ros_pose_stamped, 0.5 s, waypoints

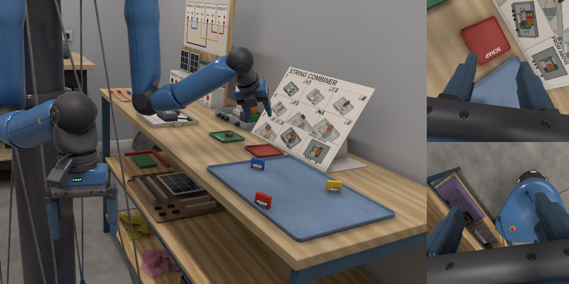R 359 -269 53, 11 -2 -99, -79 -61 -8, 94. L 388 415 162, 5 64 -76, 93 25 27, 53. Base. Camera 888 -737 472, -47 82 -32, 85 52 8
right_pose: {position: {x: 0.3588, y: -0.2688, z: 0.0534}, orientation: {x: -0.894, y: 0.444, z: -0.055, w: 0.015}}
right_gripper: {position: 0.0940}
left_pose: {position: {x: 0.3884, y: 0.4151, z: 0.1619}, orientation: {x: -0.537, y: -0.770, z: -0.297, w: 0.174}}
left_gripper: {position: 0.0535}
base: {forward: 0.0000, left: 0.0000, turn_left: 0.000}

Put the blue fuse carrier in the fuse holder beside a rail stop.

right_pose: {position: {x: 0.3588, y: -0.2685, z: 0.0535}, orientation: {x: -0.894, y: 0.443, z: -0.055, w: 0.015}}
left_pose: {position: {x: 0.4351, y: 0.3316, z: 0.0809}, orientation: {x: -0.633, y: -0.695, z: -0.233, w: 0.250}}
